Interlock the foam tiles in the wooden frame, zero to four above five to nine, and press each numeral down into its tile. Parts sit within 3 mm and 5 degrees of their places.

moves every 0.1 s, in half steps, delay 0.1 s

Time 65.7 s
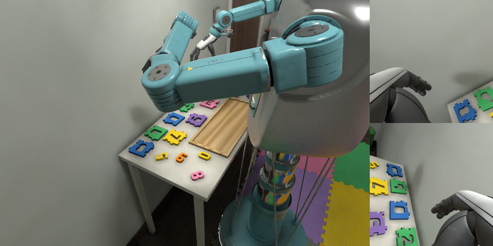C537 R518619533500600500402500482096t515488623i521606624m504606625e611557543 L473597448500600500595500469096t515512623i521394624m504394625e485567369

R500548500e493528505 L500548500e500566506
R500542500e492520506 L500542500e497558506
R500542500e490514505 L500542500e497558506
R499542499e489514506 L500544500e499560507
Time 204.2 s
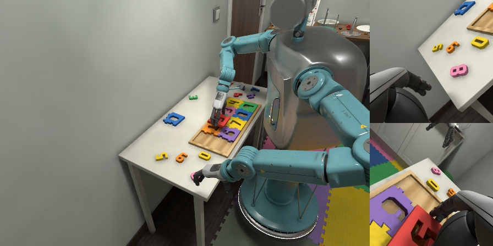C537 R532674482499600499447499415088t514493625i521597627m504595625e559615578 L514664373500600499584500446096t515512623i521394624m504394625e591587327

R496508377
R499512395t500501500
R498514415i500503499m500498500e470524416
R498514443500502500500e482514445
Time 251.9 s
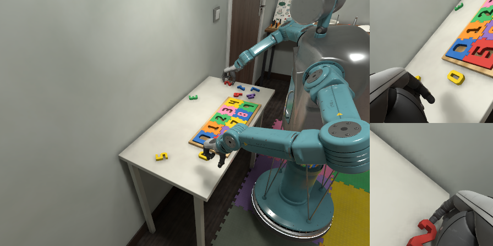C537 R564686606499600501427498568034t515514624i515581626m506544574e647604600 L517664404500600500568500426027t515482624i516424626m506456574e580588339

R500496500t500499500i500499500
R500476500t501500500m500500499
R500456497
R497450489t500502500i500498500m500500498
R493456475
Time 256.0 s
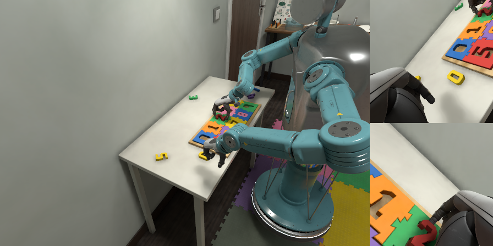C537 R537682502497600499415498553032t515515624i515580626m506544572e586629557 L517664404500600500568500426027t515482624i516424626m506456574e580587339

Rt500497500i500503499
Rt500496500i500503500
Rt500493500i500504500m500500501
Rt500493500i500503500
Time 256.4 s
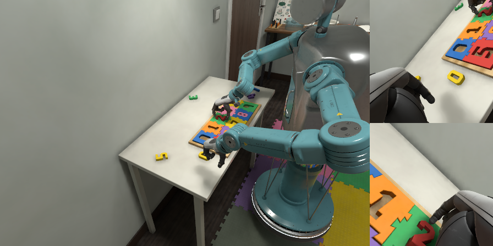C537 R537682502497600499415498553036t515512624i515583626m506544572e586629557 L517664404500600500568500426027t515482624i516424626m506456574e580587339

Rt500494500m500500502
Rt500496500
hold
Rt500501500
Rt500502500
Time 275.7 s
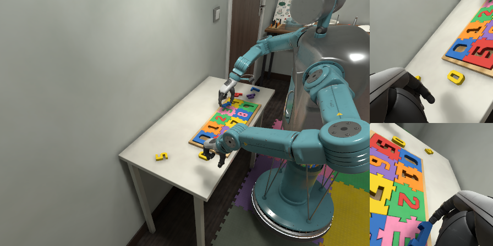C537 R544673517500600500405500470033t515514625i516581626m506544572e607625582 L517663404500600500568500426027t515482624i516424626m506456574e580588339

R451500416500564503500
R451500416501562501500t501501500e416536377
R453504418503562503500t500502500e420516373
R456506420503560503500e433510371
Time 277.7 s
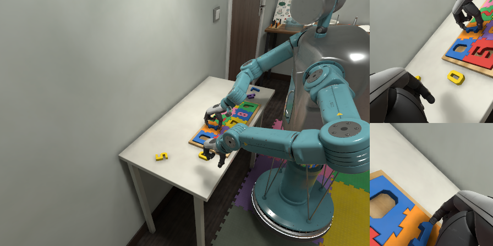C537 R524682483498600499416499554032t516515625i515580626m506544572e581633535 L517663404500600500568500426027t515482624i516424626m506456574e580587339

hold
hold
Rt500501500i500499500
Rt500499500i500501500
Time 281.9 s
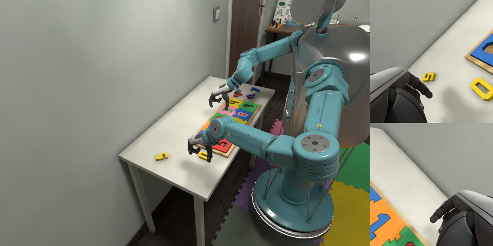C537 R536663505497600499408498540042t515508624i515586625m506544574e589625567 L498664415500600500588500452047t515496624i516411626m506456574e563606349

R560502613500478497500e603474616 L406504558500450503500
R560500610500476497500e617464607 L406514558499450504500
R560500610501476499500e627456595 L407534556499450504500
R559500611501478499500e638448580 L411550555499454501500
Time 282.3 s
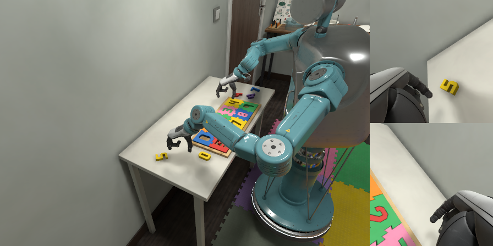C537 R547663526498600499403499526042t515508624i515586625m506544574e607620585 L481665426499600500598501482047t515496624i516411626m506456574e551617364

R559502611500478497500e647442561 L423562547499460501500
R560500610500478497500e647432542 L440562537499468504500
R562500611501478499500 L462552525499478504500
R559500611500478500500 L477538514499488501500
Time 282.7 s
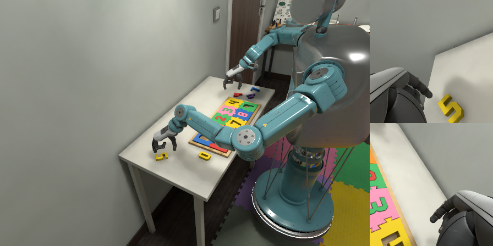C537 R560664549499600500400499509042t515508624i515586625m506544574e637607599 L464676436499600500599501512047t515496624i516411626m506456574e541625387

R559500608500478500500 L488522505499494501500
R556500603500478500500
R546500589501482499500 L500502500
R535500572501486499500
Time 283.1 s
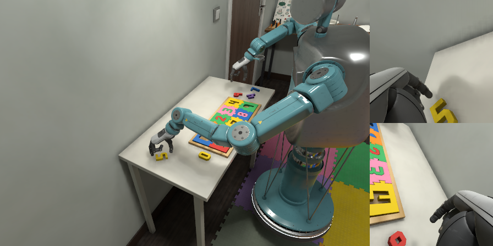C537 R574663575500600500400500491042t515508624i515586625m506544574e665592597 L461681438498600499598502519047t515496624i516411626m506456574e540627393

R524500548500490500500
R514498529500494500500
R508498512500496500500
R503500503
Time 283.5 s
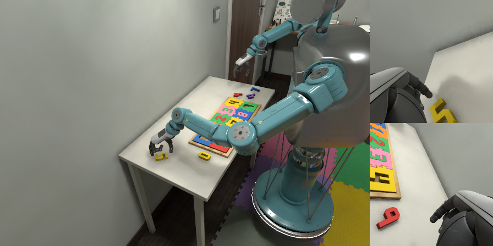C537 R579663584500600500401500485042t515508624i515586625m506544574e669589596 L461682438498600499598502518047t515496624i516411626m506456574e540627393

hold
hold
hold
hold
L499510499t500496500i500505500
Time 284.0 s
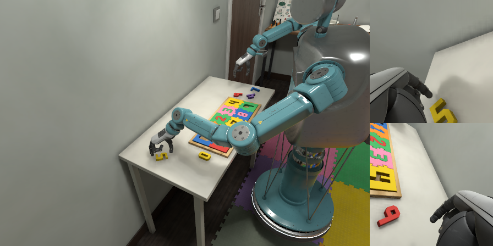C537 R579663584500600500401500484042t515508624i515586625m506544574e669589596 L461682438498600499598502518047t515496624i516411626m506456574e540627393

L496520499
L496520499501500499500t500496500
L497516500t500496500i500505500
Lt500496500i500505500
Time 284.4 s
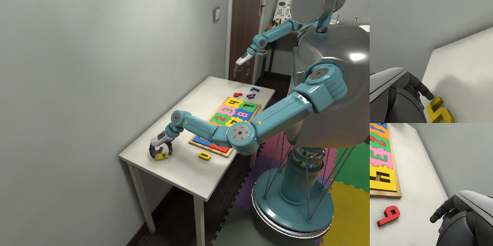C537 R579663584500600500401500484042t515508624i515586625m506544574e669589596 L460685438498600500598502519041t515492624i516415626m506456574e541628394

Lt500496500
Lt500496500i500505500
Lt500496500i500505500
Lt500501500i500501500
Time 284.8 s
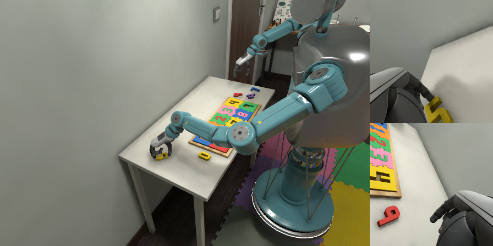C537 R579663584500600500401500484042t515508624i515586625m506544574e669589596 L460686438498600500598502518034t515488625i516421626m506456574e541628395

Lt500500499m500500499
hold
Lt500498500i500502500m500500498
hold
L500498500
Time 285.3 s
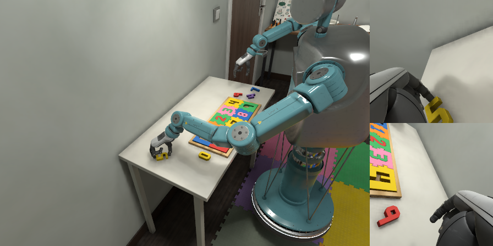C537 R579663584500600500401500484042t515508624i515586625m506544574e669589596 L460686438498600500598502518035t515489624i515421626m506456573e541628395

L500480500t500498500i500502500
L501456499
L510448501500502500500
L521456503500506500500
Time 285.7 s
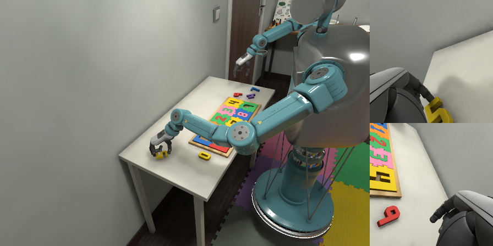C537 R579663584500600500401500484042t515508624i515586625m506544574e669589596 L460680438498600500598502518034t515488624i515422626m506456572e540626392

L540468509500514500500e507490458
L563480513500520500500
L587492516500528500500
L605498521501534499500
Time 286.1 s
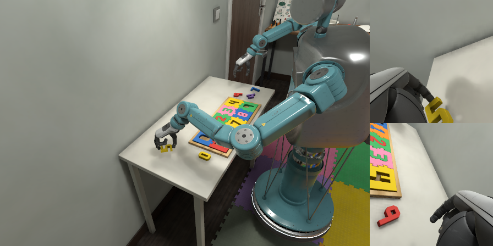C537 R579663584500600500401500484042t515508624i515586625m506544574e669589596 L469674439497600500600503509034t515488624i515422626m506456572e542625385

L616500523500536497500
L620502524499536499500e531496447
L622504523499538499500t500498500i500502500e528492453
L622504523500538497500
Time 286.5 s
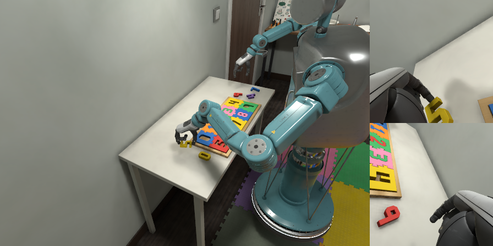C537 R579663584500600500401500484042t515508624i515586625m506544574e669589596 L492673444497600500599503484034t515488624i515422626m506456572e549626373

L619506523500538497500
L613508523501536499500
L599514521501532499500
L579516517500526497500
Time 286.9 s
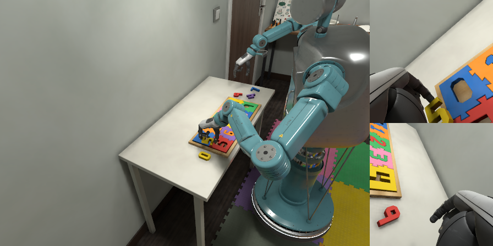C537 R579663584500600500401500484042t515508624i515586625m506544574e669589596 L520675450497600501589503455033t515488624i515423626m506456572e556626365

L554514511499516499500t500498500
L534512506500510500500
L516506503501506499500
hold
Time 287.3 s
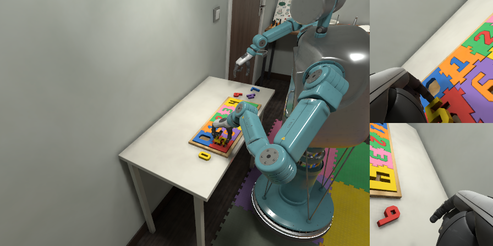C537 R579663584500600500401500484042t515508624i515586625m506544574e669589596 L531677452497600501583503445033t515487624i515423626m506456572e558628364

hold
L499508501
L499514501
L500518500501498501500
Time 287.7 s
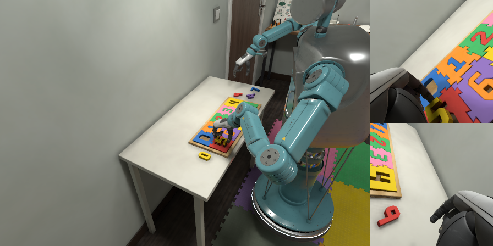C537 R579663584500600500401500484042t515508624i515586625m506544574e669589596 L531678452498600501583502444033t515487624i515423626m506456572e558628364

L499516499
L500512500
L500510500
L500506500
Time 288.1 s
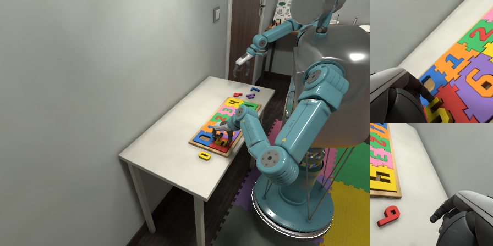C537 R579663584500600500401500484042t515508624i515586625m506544574e669589596 L531681452498600502584503445033t515487624i515423626m506456572e559629364

hold
hold
Lt500499500i500501500
Lt500499500i500499500
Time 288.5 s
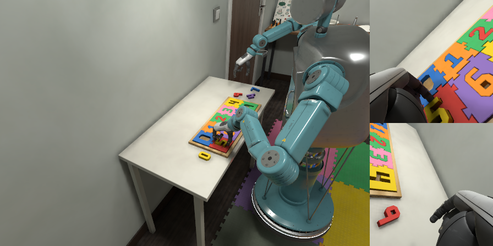C537 R579663584500600500401500484042t515508624i515586625m506544574e669589596 L531682452498600502584503445033t515487624i515423626m506456572e559629364

Lt500501500
Lt500502500i500498500
Lt500503500i500497500
Lt500504500i500497500
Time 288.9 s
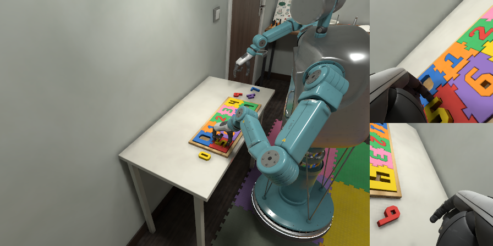C537 R579663584500600500401500484042t515508624i515586625m506544574e669589596 L531682452498600502584503445034t515488624i515421626m506456572e559630364

Lt500507500i500493500m500500501
Lt500507500i500495500
Lt500507500m500500502
hold
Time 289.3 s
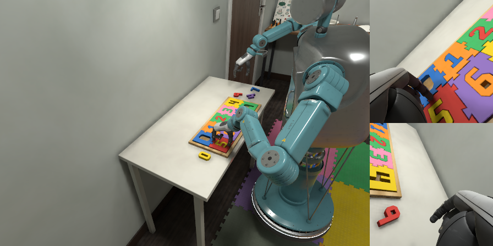C537 R579663584500600500401500484042t515508624i515586625m506544574e669589596 L531682452498600502584503445043t515494624i515415626m506457573e559630364

Lt500501500
Lt500497500
Lt500496500
hold
Lt500497500
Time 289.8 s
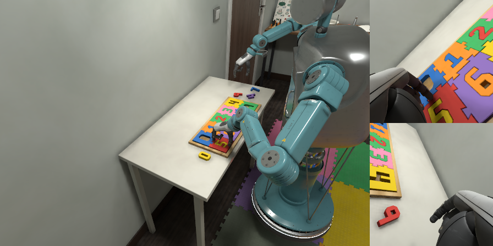C537 R579663584500600500401500484042t515508624i515586625m506544574e669589596 L531682452498600502584503445044t515495624i515415626m506456574e559630364

Lt500497500
hold
L503498497t500497500
L509494492e498488493
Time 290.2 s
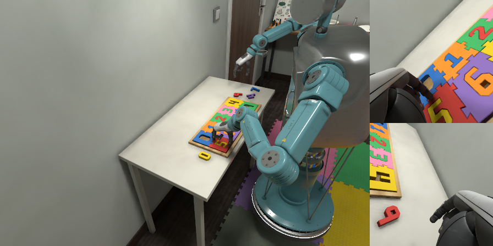C537 R579663584500600500401500484042t515508624i515586625m506544574e669589596 L531682452498600502584503445042t515492624i515415626m506456574e559629364

L515492489
L518496489t500500501
L514502491t500501500
L507508495
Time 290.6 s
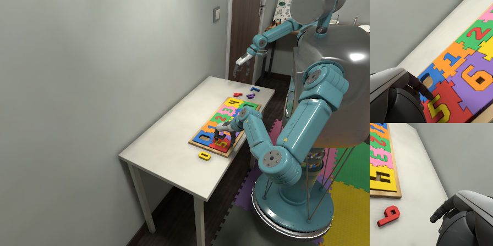C537 R579663584500600500401500484042t515508624i515586625m506544574e669589596 L534681450497600502584503445041t515491625i515415626m506456574e559628362

L501510499
L499508501
L499496501
L501484501
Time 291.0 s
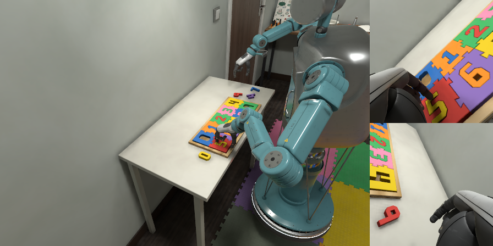C537 R579663584500600500401500484042t515508624i515586625m506544574e669589596 L534682449497600502584503445042t515492624i515415626m506456574e560628361

L500476500
L500472500
L500478500
hold
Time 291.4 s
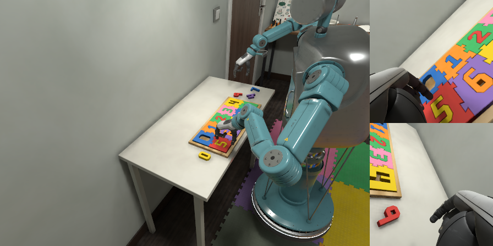C537 R579663584500600500401500484042t515508624i515586625m506544574e669589596 L534677449497600502584503445042t515492624i515415626m506456574e559626361

L500498500
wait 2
L493494496t500504500i500496500
L481490491
L466490481t500503500
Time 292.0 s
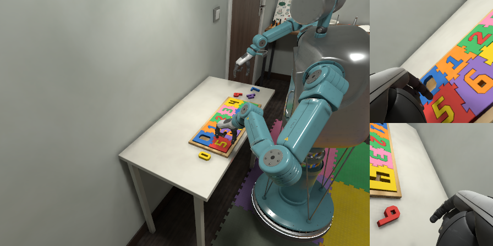C537 R579663584500600500401500484042t515508624i515586625m506544574e669589596 L534676449497600502584503445043t515493624i515414626m506456574e559626361

L452494470
L434500463499502499500
L425508458
L431518460
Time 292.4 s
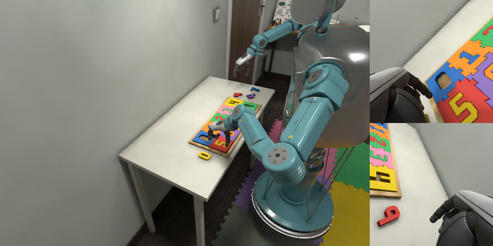C537 R579663584500600500401500484042t515508624i515586625m506544574e669589596 L522675442498600501583502444047t515496624i515411626m506456574e560618356

L441524467
L460524478
L478518486
L490510494
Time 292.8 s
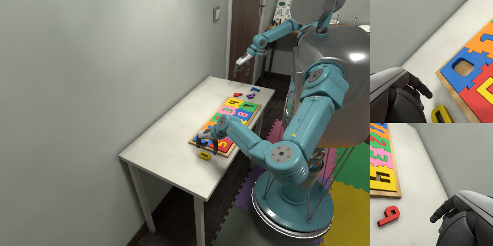C537 R579663584500600500401500484042t515508624i515586625m506544574e669589596 L511680436498600501583502444047t515496624i515411626m506456574e560618355

hold
hold
hold
L500512500
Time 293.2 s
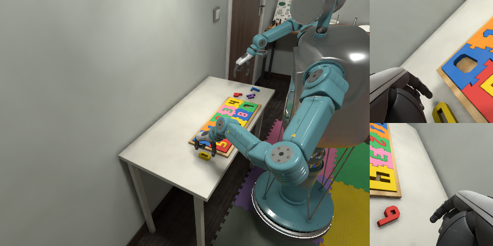C537 R579663584500600500401500484042t515508624i515586625m506544574e669589596 L510680435498600501583502444047t515496624i515411626m506456574e560618356

L500524500
L500526500
L500520500
L499512499
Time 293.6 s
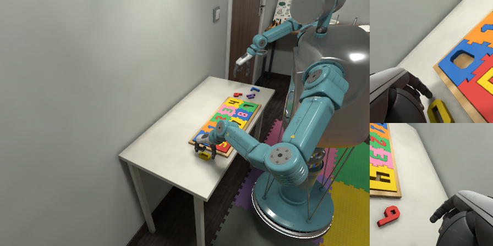C537 R579663584500600500401500484042t515508624i515586625m506544574e669589596 L510685436498600501583502444047t515496624i515411626m506456574e560619356

L500504500500498500500
hold
hold
Lt500497500i500501500
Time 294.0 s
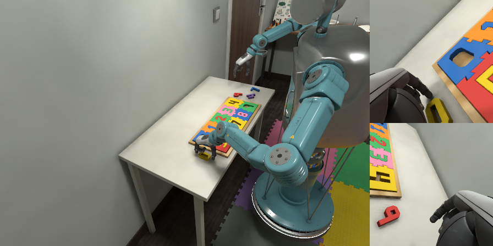C537 R579663584500600500401500484042t515508624i515586625m506544574e669589596 L510686435498600501584502445047t515496624i515411626m506456574e560620357

Lt500495500i500503500
Lt500495500
Lt500495500i500503500
Lt500496500i500503500
Lt500496500i500503500
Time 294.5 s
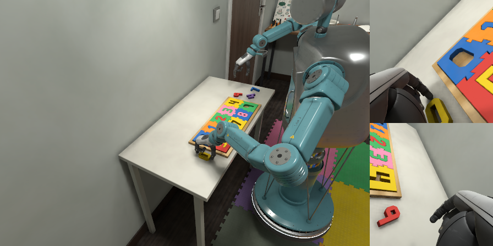C537 R579663584500600500401500484042t515508624i515586625m506544574e669589596 L510686435498600501584502445040t515490624i515414626m506456574e560620357

Lt500496500i500503500
Li500504500
Lt500497500
Lt500497500i500504500
Lt500499500i500501500
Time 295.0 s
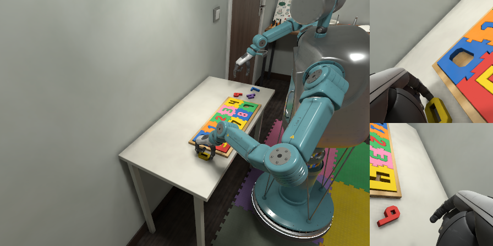C537 R579663584500600500401500484042t515508624i515586625m506544574e669589596 L510686435498600501584502445033t515486624i515419626m506456573e560620357

Lm500500499
hold
Lt500499500i500502500m500500498
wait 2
L500480500t500498500
L499460501
L500454508
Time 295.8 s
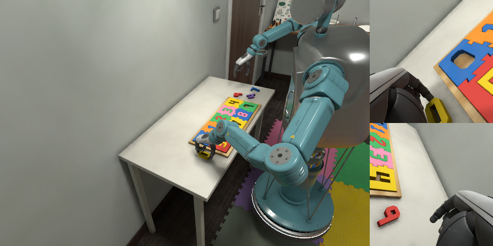C537 R579663584500600500401500484042t515508624i515586625m506544574e669589596 L510682436498600501584502445033t515486624i515419626m506456572e560619356

L503462521e485490508
L504472541
L505484558
L507496576
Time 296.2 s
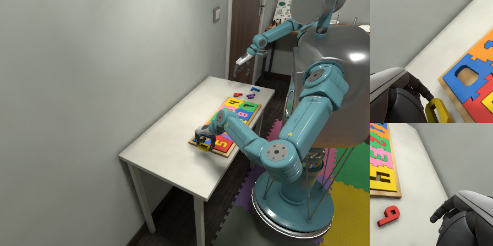C537 R579663584500600500401500484042t515508624i515586625m506544574e669589596 L511676442498600501584502445033t515485624i515419626m506456572e557618358

L508502587
L506508583
L505510569
R500500500 L504508547
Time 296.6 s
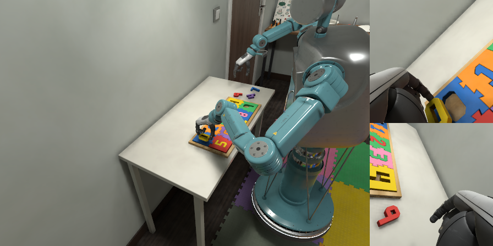C537 R579663584500600500401500484042t515508624i515586625m506544574e669589596 L512676459498600501584502445032t515485624i515419626m506456572e550627372

L503506527
L501504511
hold
hold
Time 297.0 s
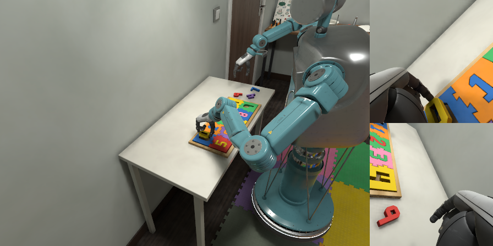C537 R579663584500600500401500484042t515508624i515586625m506544574e669589596 L512677464498600501584502445032t515485624i515419626m506456572e548630378

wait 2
L501506501497496497500
L501512501497494495500
L499514501498496496500
L499516499500498497500
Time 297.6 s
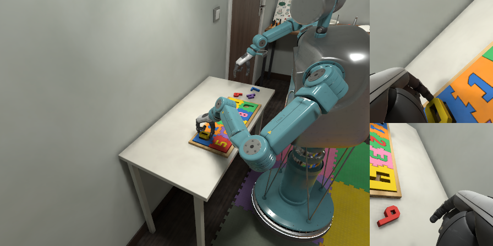C537 R579663584500600500401500484042t515508624i515586625m506544574e669589596 L513679464500600500585500447032t515485624i515419626m506456572e548631379

L501514499
L500510500
hold
hold
